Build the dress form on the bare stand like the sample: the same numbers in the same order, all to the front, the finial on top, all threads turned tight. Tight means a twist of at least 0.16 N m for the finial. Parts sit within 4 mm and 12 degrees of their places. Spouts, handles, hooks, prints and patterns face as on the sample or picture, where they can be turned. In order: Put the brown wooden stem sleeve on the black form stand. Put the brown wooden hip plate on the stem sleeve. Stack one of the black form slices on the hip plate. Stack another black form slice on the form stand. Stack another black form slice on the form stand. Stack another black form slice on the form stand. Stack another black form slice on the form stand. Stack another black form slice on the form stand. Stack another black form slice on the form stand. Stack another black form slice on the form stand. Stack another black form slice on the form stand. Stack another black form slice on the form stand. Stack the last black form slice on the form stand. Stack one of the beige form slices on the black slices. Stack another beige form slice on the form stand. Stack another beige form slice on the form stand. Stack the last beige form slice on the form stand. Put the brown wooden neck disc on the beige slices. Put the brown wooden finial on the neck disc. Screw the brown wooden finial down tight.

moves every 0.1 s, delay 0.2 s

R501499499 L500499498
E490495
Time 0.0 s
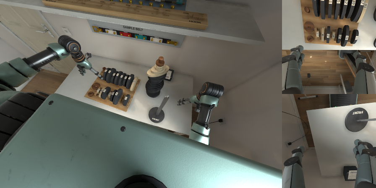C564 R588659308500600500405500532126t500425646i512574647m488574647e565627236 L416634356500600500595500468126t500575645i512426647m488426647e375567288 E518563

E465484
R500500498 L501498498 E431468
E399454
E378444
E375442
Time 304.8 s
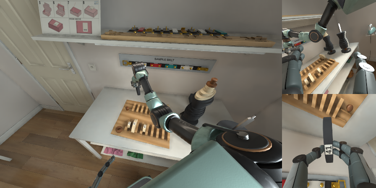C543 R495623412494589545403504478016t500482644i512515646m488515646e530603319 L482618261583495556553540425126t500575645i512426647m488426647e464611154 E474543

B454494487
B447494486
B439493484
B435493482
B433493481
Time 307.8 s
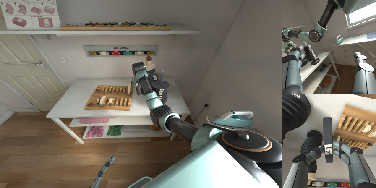C543 R495622412494589545403504478016t500482644i512515646m488515646e529603320 L482618262583495556553540425126t500575645i512426647m488426647e463611155 E474543

R497470506513492496500
R499466506515491495500t500526487i500479490m500479491
R502465505516491494500
R505464504516492493500
R507464504516493493500
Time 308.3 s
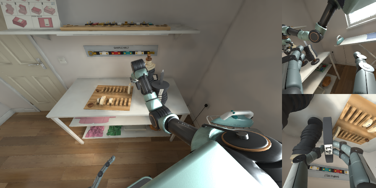C543 R493609415492579560407515468016t500482644i512515646m488515646e527604318 L482618262583495556553540425126t500575645i512426647m488426647e463611155 E474543

R510466503516493492500
R514467501516494491500
R517466500517495490500
R519468498517497490500
R521470497516498489500
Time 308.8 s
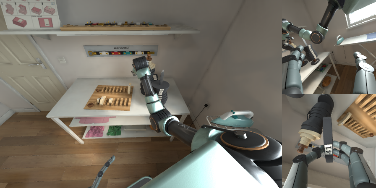C543 R498591418493560580415538463016t500482644i512515646m488515646e528607316 L482618262583495556553540425126t500575645i512426647m488426647e463611155 E474543

R523472495515498488500
R526473494514499487500
R528476493514500487500
R529477491514500486500
R530480489513501486500
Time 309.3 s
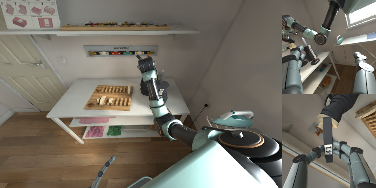C543 R509575417499536593428564474016t500482644i512515646m488515646e534612314 L482618262583495556553540425126t500575645i512426647m488426647e463611156 E474543

R530483488512501486500
R530486488512501485500
R530488486511501484500
R528491485510500483500
R526494484509499482500
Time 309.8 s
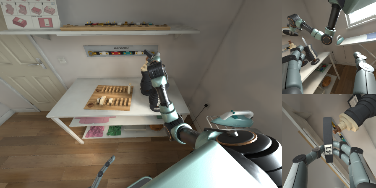C543 R525565412506513599448585492016t500482644i512515646m488515646e549617310 L482618262583495556553540425126t500575645i512426647m488426647e463611156 E474543

R524499484507499483500
R521504484505498482500
R518510485503496482500
R515515487501495484500
R512518489498495486500
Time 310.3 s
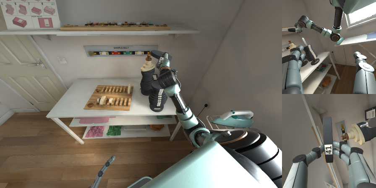C543 R538564404506497600478597504016t500482644i512515646m488515646e575618303 L482618262583495556553540425126t500575645i512426647m488426647e462611156 E474543

R509517492497496490500
R506513495497497494500
R502507498498499497500
R500501499499500499500
hold
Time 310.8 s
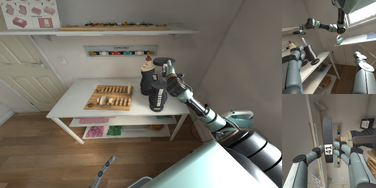C543 R544572400497499600499600501016t500482644i512515646m488515646e602606297 L482618262583495556553540425126t500575645i512426647m488426647e462611156 E474543

hold
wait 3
R499498498
hold
hold
hold
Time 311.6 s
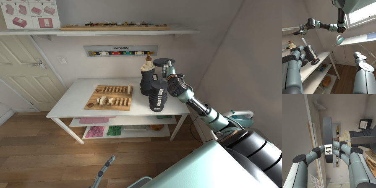C543 R544573400497500600500600500016t500482644i512515646m488515646e603606297 L482618262583495556553540425126t500575645i512426647m488426647e462611156 E474543

R500509499
R500519500
R500523500
R500519500
R499511499
R499503499
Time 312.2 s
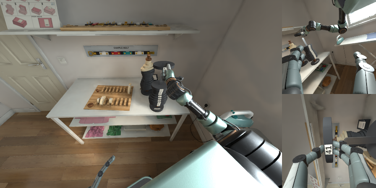C543 R544579400497500600500600500016t500482644i512515646m488515646e602609294 L482618262583495556553540425126t500575645i512426647m488426647e462611156 E474543

hold
hold
R500500498501500501500
R500502498
R499506499
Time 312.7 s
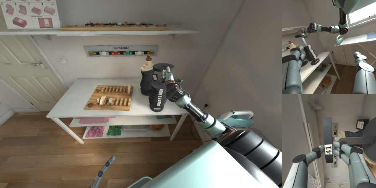C543 R544583400497500600500600500016t500482644i512515646m488515646e601611292 L482618262583495556553540425126t500575645i512426647m488426647e462611156 E474543

R499509499
R499511499
R500510499
R500508499
R500507499
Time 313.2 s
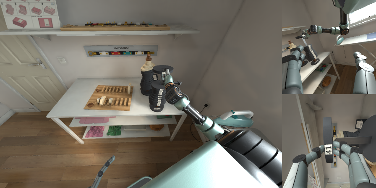C543 R544587400497499600499600501016t500482644i512515646m488515646e599613289 L482618262583495556553540425126t500575645i512426647m488426647e462611156 E474543

R499507499
R499505499
R499503498
hold
R500499499
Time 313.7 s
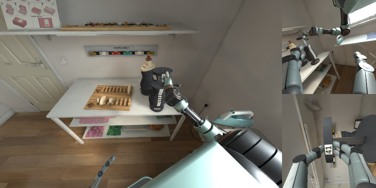C543 R544591400497499600499600501016t500482644i512515646m488515646e598615287 L482618262583495556553540425126t500575645i512426647m488426647e462611156 E474543

hold
R500500499
R499506499
R499514499
R499522499
R500527499
